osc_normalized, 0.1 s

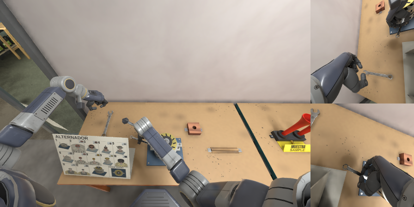R 417 88 118, -35 26 -90, 85 -32 -42, 0, tips 18 35 107, 19 55 107, 6 45 62, -10 43 56, -22 42 50. L 547 330 273, -1 25 -97, -58 79 21, 8, tips 18 -31 106, 18 -64 108, 6 -44 74, -10 -41 66, -22 -39 60. Base. Head 0 50. Camera 111 3 838, 64 0 -77, 0 -100 0

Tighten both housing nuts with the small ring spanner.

[0.006, -0.003, 0.001, -0.001, 0.001, -0.021, 1.00, 0.000, 0.000, 0.000, 0.000, 0.000, 0.000, 0.000, 0.000, 0.000, 0.000, 0.000, 0.000, 0.000, 0.000, 0.000, 0.000, 0.000, 0.000, 0.000, 0.000, 0.000, 0.84, 0.000, 0.000, 0.000, 0.000, 0.000, 0.000, 0.000, 0.000, 0.000, 0.000, 0.000, 0.000, 0.000, 0.000, 0.000, 0.000, 0.000, 0.000, 0.000, 0.000]
